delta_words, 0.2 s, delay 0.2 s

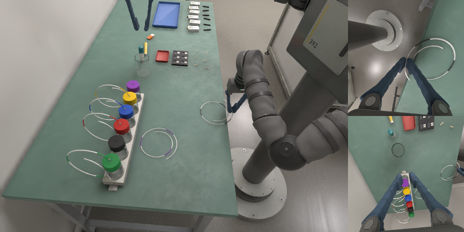R -112 397 780, 0 100 0, 100 0 -7, 20. L 282 680 612, 0 100 0, -100 0 -3, 2. Camera 1490, 3 77 64, 100 -3 0

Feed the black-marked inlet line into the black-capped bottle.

R right 0 open 1 L left 34 up 87 away 3 tipnear 1 cw 5 close 2
